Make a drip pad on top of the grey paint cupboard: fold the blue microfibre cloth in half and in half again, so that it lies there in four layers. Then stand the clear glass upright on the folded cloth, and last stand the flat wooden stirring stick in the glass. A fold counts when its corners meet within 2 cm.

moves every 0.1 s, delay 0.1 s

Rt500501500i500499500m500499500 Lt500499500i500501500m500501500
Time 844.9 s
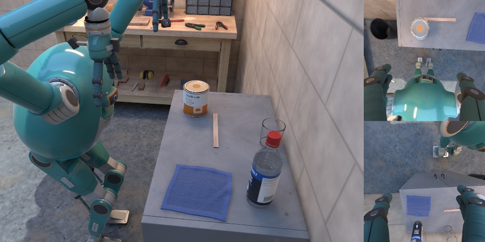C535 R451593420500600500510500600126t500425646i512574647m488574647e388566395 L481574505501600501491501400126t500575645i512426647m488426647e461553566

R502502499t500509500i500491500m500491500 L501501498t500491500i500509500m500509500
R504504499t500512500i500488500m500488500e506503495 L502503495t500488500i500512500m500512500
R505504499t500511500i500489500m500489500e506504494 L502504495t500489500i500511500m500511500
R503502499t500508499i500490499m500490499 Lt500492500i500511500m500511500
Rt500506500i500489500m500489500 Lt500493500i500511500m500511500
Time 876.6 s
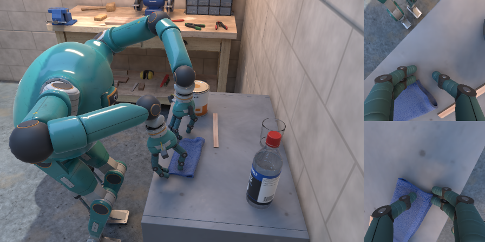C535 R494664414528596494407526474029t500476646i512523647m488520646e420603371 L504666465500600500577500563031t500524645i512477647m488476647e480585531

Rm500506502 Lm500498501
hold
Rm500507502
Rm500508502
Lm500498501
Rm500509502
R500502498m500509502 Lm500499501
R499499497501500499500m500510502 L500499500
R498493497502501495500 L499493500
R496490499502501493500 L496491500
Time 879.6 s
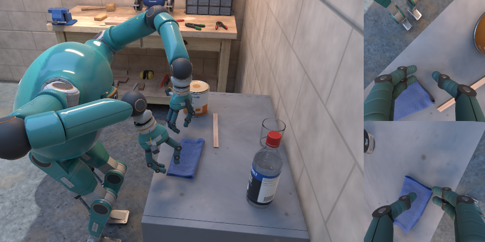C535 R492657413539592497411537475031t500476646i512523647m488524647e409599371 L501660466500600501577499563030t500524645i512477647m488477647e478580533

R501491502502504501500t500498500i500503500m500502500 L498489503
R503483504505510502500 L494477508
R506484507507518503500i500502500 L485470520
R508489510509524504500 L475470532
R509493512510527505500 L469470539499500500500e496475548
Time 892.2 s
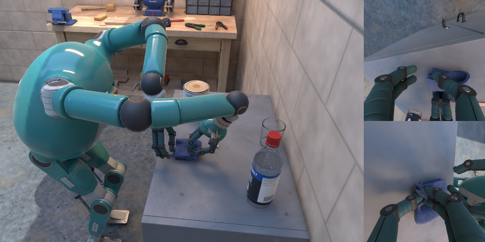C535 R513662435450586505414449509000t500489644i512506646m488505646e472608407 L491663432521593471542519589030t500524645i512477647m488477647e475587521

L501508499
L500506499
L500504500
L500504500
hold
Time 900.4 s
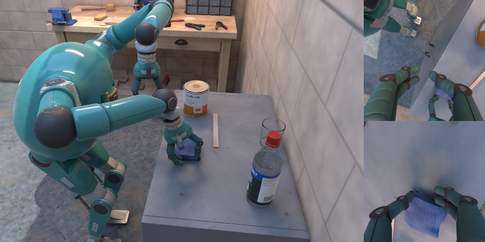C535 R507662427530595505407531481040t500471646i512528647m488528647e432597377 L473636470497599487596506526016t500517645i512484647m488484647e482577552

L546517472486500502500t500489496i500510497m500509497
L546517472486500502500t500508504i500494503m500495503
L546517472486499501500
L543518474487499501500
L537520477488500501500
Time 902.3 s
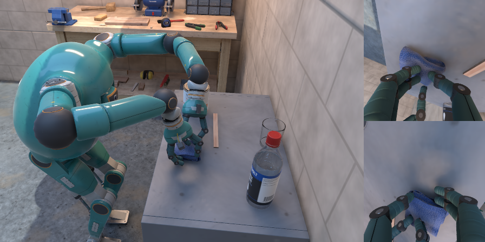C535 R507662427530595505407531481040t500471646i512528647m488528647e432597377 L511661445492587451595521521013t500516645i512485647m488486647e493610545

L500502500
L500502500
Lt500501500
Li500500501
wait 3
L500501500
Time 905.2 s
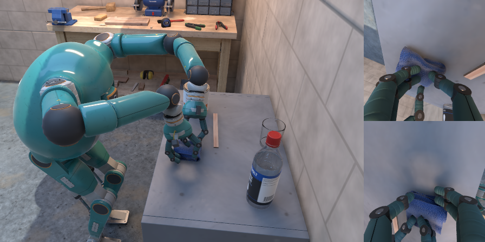C535 R505663428520598500402520502040t500471646i512528647m488528647e439596380 L511662445492587451595521521014t500516645i512485646m488486647e493610545

R502504500500501509500
R501503500500501508500e512497508
R501502501501501506500
hold
R500501500500500501500
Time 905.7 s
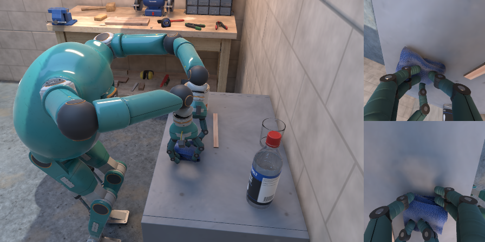C535 R505664429506600500400506504040t500471646i512528647m488528647e443595383 L511662445492586451595521521014t500516646i512485647m488486647e493610545

hold
hold
hold
R500500499
R500501499
R500501499
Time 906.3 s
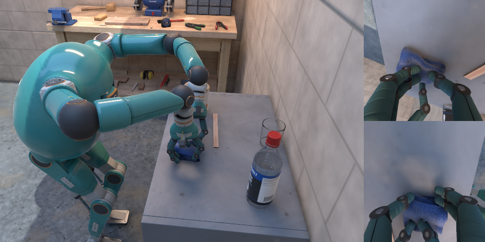C535 R505664428506600500400506504040t500471646i512528647m488528647e444595383 L511662445492586451595521521014t500516646i512485647m488486647e493610545

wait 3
R500501500t500499500
R500502500
hold
R500502499
hold
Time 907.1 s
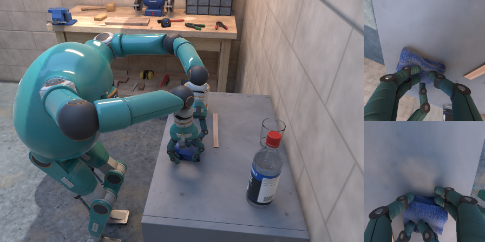C535 R505664428506600500400506504040t500471645i512528647m488528647e443596383 L511662445492586450595521521014t500516646i512485647m488486647e493610545

R500502500
hold
Lt500501500
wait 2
Rt500492500i500508500m500509500
R500502500t500490500m500511500
Rt500490500m500511500
R499502501t500495500m500509500
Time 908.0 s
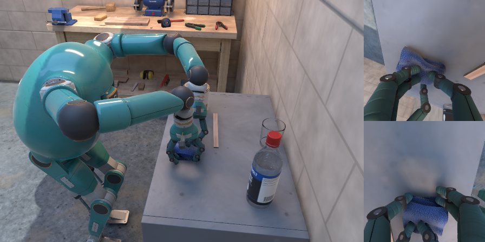C535 R505665428506600500400506504050t500465645i512533647m488532646e443596383 L511662445492586451595521521014t500516645i512485647m488486647e493610545

R498502501t500501500m500508501
R498502501t500501500i500499500m500504501
Rt500507499i500494499m500496500
Rt500513498i500490498m500490499
Rt500513498i500489498m500489499 Lt500502501
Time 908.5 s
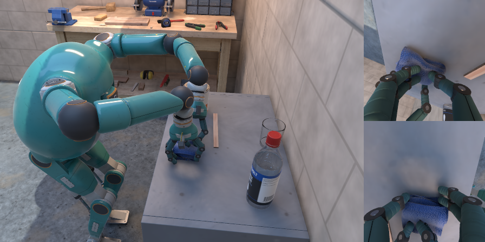C535 R504665429506600500400506504055t500463645i512534646m488535646e443596383 L511662445492586450595521521014t500516645i512485647m488485647e493610545

Rt500508499
Ri500496500m500495500
Rt500501501i500498501m500497501
Rt500499501
hold
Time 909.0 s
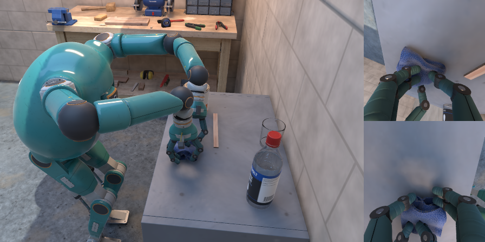C535 R504665429506600500400506504032t500474645i512523646m488523645e443596383 L511662445492586451595521521014t500516646i512485647m488486647e493610545

Ri500500501 Lt500501500
R501500500m500500501
R501499500 Li500499501
R500498500
R500497500
R500497500
hold
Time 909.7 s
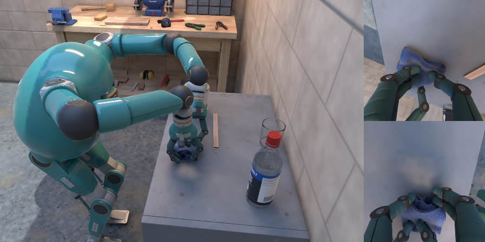C535 R504664429506600500400506504033t500474645i512523646m488524646e443596383 L511662445492587451595521521014t500516645i512485647m488486647e493610545

Rt500499501 Li500499500
hold
Lt500501501
hold
Rt500501500
hold
R500499501i500499500
Rm500499500
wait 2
R501500500500501499500i500501500m500501500
R501500500500501498500t500495500i500506500m500506500
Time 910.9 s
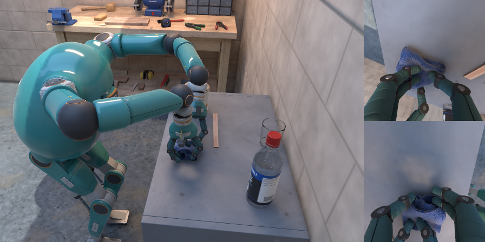C535 R504664429506600500400506504032t500474646i512522646m488523646e443595383 L511662445492587451595521521014t500516646i512485647m488486647e493610545

R501499499500501497500t500490500i500513500m500512500 Lt500501500
R502499499499502496500t500488500i500514500m500514500
R502499499499502496500m500510500
R501499500500501497500
hold
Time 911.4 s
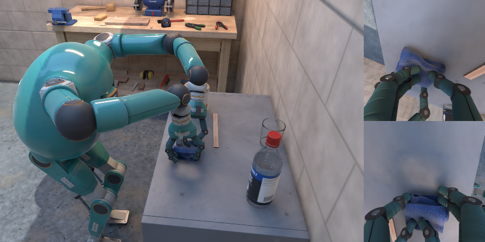C535 R505663429512599499401512507058t500462646i512536646m488537646e441595382 L511662445492587451595521521014t500516645i512485647m488485647e493610545

Li500499500
hold
hold
R502500499500501501500t500492500i500509500m500508500 Lt500502500
R504501499t500490500i500510500m500510500
R505501500500500502500
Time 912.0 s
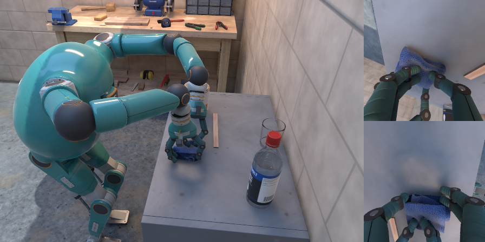C535 R506663429512599499401512508067t500457646i512541647m488541647e442595382 L511662445492587451595521521014t500516645i512485646m488485647e493610545

R505500500500500502500
R506500499500501502500
R506501499 Lt500501501
R504501501500498502500
R502501502500495502500
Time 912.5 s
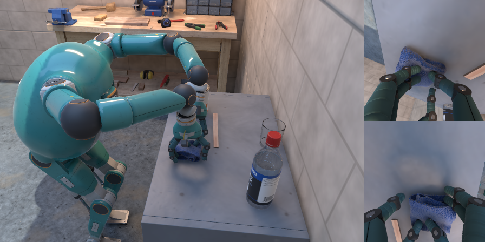C535 R509663428509600499401509508079t500451646i512547646m488547646e445596383 L511662445492587451595521521014t500516645i512485646m488486647e493610545

R502501504500492502500
R502501504500490503500
R502502504500490503500
R502502503500492502500
R501501502 Li500499501
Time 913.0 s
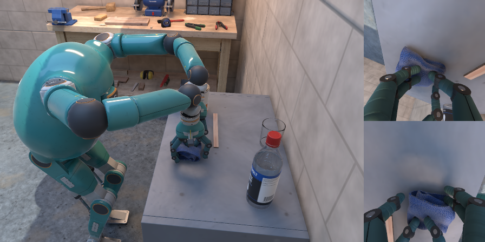C535 R509664430504600500400504492079t500451646i512547646m488547646e448596385 L511662445492587451595521521014t500516645i512485646m488486647e493610545

hold
hold
R499499500t500503500i500497500m500497500
R498499500t500509500i500493500m500493500
Rt500503500i500497500m500497500
R499500499t500511499i500491500m500491500
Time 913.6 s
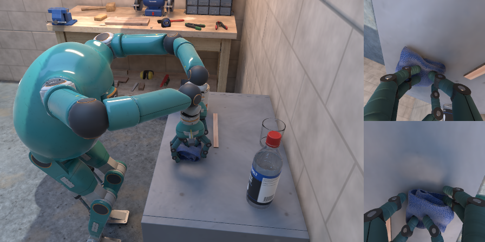C535 R509664431504600500401504490070t500456646i512543646m488544646e448596386 L511662445492587451595521521014t500516645i512485647m488486647e493610545

Rt500498500i500501500m500501500
hold
Li500499500
hold
hold
hold
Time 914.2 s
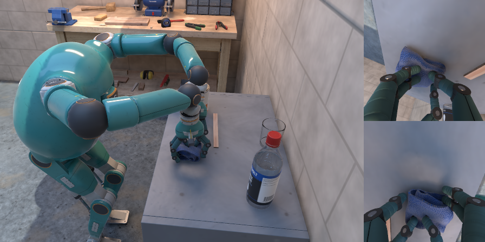C535 R509664431504600500401504491071t500455646i512543646m488544646e448596385 L511662445492587451595521521014t500516646i512485647m488486647e493610545

R500501500
hold
R500502500
R500502500
R500502500
R500502500
hold
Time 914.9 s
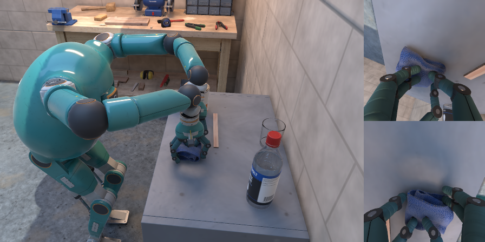C535 R509664431504600500401504491071t500455646i512543646m488544646e448597385 L511662445492587451595521521014t500516646i512485647m488485647e493610545

hold
R500501500
R499501500
R497501500
R496502500
R496501500
R496501501m500502501
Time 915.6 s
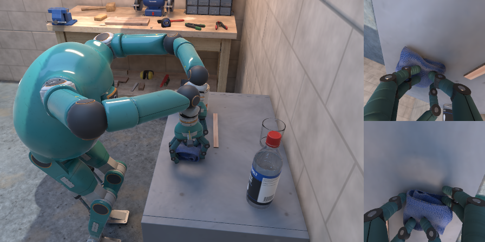C535 R508665431504600500401504491071t500455646i512543646m488542646e447597385 L511662445492586451595521521014t500516646i512485647m488485647e493610545

R495501501
R495502500m500503501
R495502500m500504501
R496501500
R497501500m500506501
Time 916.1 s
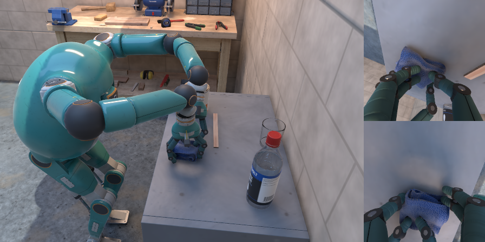C535 R505665431504600500401504491070t500455646i512543646m488541647e446597384 L511662445492586450595521521014t500516646i512485647m488485647e493610545

R498502500
Rm500506500
Rm500506500
Rm500507500 L501502500
L501501500
Rm500507500
Rm500507500
Rm500507500
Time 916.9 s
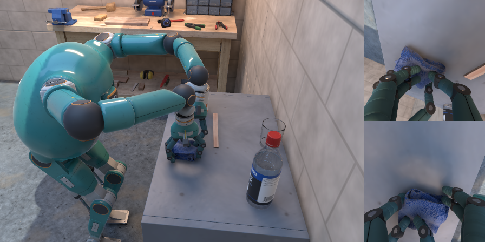C535 R505665431504600500400504491071t500455646i512543646m488543647e446597384 L511662445492586450595522521014t500516645i512484647m488485647e493610545

R499501499500499501500m500507500
R499499499500499503500
R500499499499497503500
R501499498499495503500m500502500 Li500500501
R502499497500492502500i500499500m500501500 L500501500
R502499496500490501500t500506500i500495500m500496500
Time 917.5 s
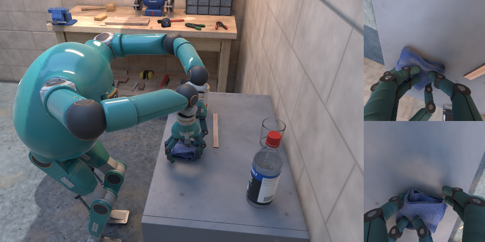C535 R505664430499600500401499485074t500455646i512543646m488549647e447597385 L511662445492586451595521521014t500516645i512485647m488485647e493610545

R501500496500489501500t500512499i500491500m500491500
R501500496500489500500t500499500i500502500m500495500
R501500496500490500500
R501500496500492500500 Li500500499
R501500498500495500500
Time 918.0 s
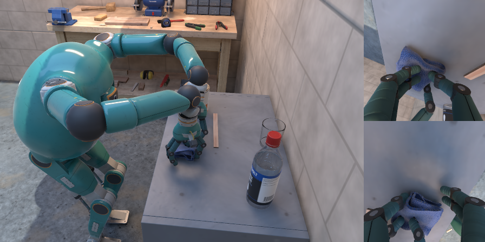C535 R505664428498600500406498466069t500457646i512542646m488544647e447598384 L511662445492587451595521521014t500516645i512485647m488485647e493610545

hold
hold
R503500499500501499500
R505499498500503498500
R506499496500507498500 L501502500
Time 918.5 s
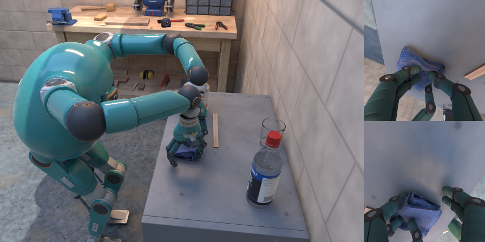C535 R506664428499600500407499464072t500455646i512544646m488544647e447598384 L511662445492586451595521521014t500516646i512485646m488485647e493610545

R506498494501511497500 Li500500501
R503498493501514496500 L500501500
R500498494501517496500
R495498496500519497500
R492498497500519497500e490495496
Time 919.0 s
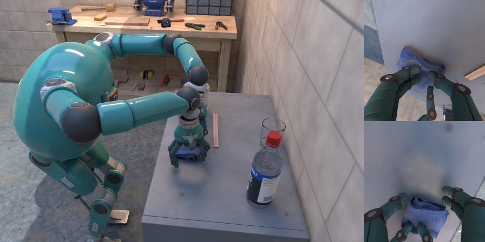C535 R508663425504600500401504485072t500455646i512544646m488544647e444598382 L511662445492586451595521521014t500516646i512485647m488485647e493610545

R488499498500518498500
R485500500500518499500
R484501504500517500500
R485500506500516501500
R489500508501514501500
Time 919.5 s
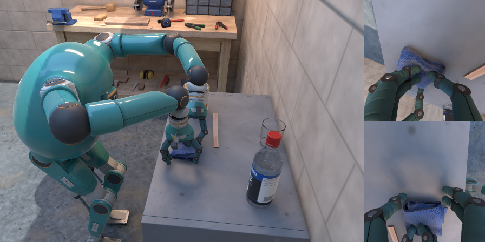C535 R501663425507600498402507519072t500455646i512544646m488544647e439596380 L511662445492586451595521521014t500516646i512485647m488485647e493610545

R492501509501512502500 Lt500502500
R495502508500509502500
R498501507500506501500 L501502500i500500499
hold
R500500501
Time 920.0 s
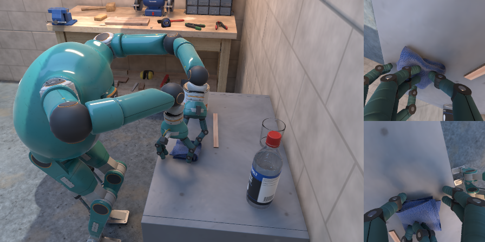C535 R497663429504600497408505538072t500455646i512544646m488544647e440596381 L511662445492586450595521521014t500516645i512485647m488485647e493610545

L500501500
hold
Lt500501501i500500501
R502500501
R505500502501500499500
R507501503
R507502502
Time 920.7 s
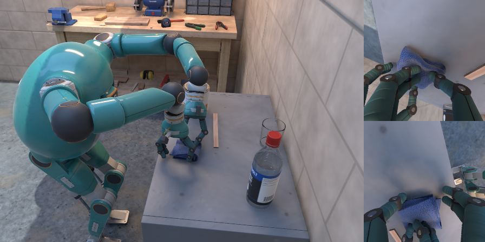C535 R498663430505600498408505538072t500455646i512544646m488544647e440596381 L511662445492586450595521521014t500516645i512485647m488485647e493610545

R505502501
R503502500
R502501500
hold
hold
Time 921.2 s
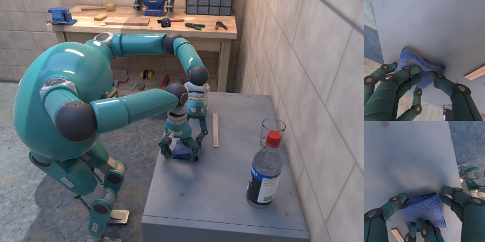C535 R500664430505600498408505538072t500455646i512544646m488544647e442596382 L511662445492586451595521521014t500516645i512485647m488485647e493610545

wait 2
R500501500
R500502500
R500502500
R500502500
R500502500
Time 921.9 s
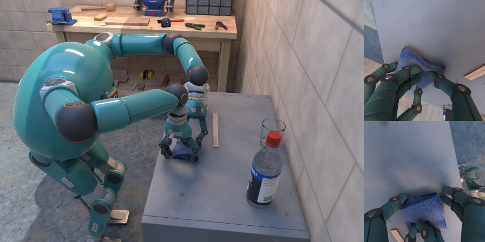C535 R500665430505600498408506538072t500455646i512544646m488544647e442596382 L511662445492586450595521521014t500516645i512485647m488485647e493610545

Li500499500
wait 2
R500501500
R500502499
Rm500501500
R500501498
R500501496
R500502494
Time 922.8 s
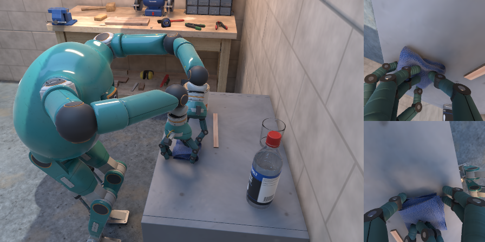C535 R500665430505600499408505538072t500455646i512544646m488544646e442597381 L511662445492586450595521521014t500516645i512485646m488485647e493610545

R500502494
R500501494
R500501494 Li500500501
R500502494
R499502494
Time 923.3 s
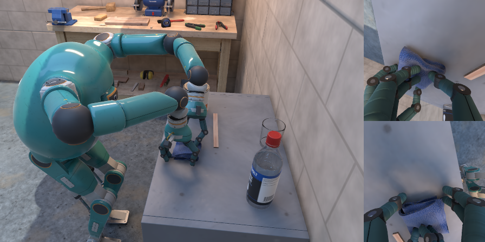C535 R500665427505600499408505538072t500455646i512544646m488544646e441597381 L511662445492586450595521521014t500516645i512485647m488485647e493610545

R499502494 Lt500501500
R500501495
R500501496499500500500
Rm500500501
hold
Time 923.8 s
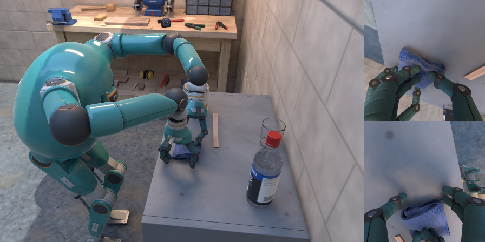C535 R500665425505600498408505539072t500455646i512544646m488544646e439597380 L511662445492586450595521521014t500516645i512485647m488485647e493610545

Li500500499
hold
L501501499
L501499500
L500497500
L500495500t500501501
L501493500
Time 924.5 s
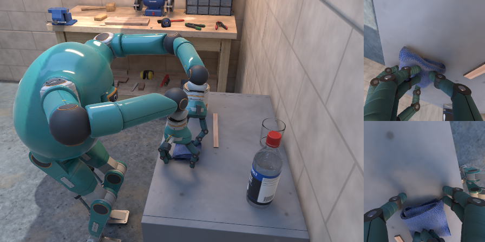C535 R500665425505600498408505539072t500455646i512544646m488544647e439597380 L511661445492587451595521521015t500516645i512484646m488485647e493610545

R500500500 L501491500t500500501i500501500
R499498499 L501491501
R498495498 L500491501t500499499
R497495497 L500491502
R496495496m500500499 L500492502
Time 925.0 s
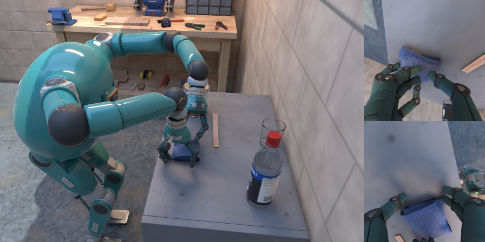C535 R499664424505600498408505539072t500455646i512544646m488544647e438597379 L511657446492587451595521521014t500516646i512485646m488485647e493608546

R497497496 L500495501
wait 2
R500500500
hold
R500500501500499500500 L500501499
R501500502500497501500 L500503498500501499500
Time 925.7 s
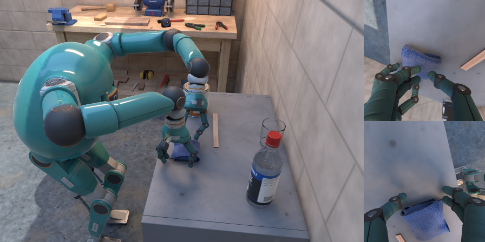C535 R498663423505600498408506538072t500455646i512544646m488544646e437597379 L511655446492587451595521521013t500516645i512485646m488485647e493607546

R502501503499495502500 L500505496
R502501504499494502500 L500507495
R503501505499494501500 L500508494
R504502506499493502500 L499509495
R504502505499493503500 L499508496
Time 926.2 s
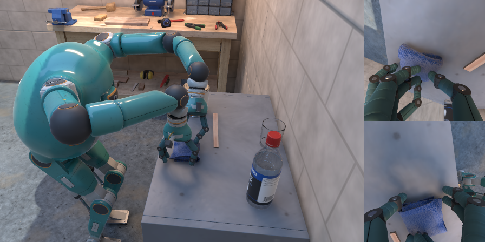C535 R499663425503600497404504529072t500455646i512544646m488544646e440597380 L511658444492587451596521521013t500516645i512485646m488485647e492608544

R503502504500495502500 L500507498
R502502503500496502500 L501505500
R502501502 L500503500
R502500501500499501500 L500502500
hold
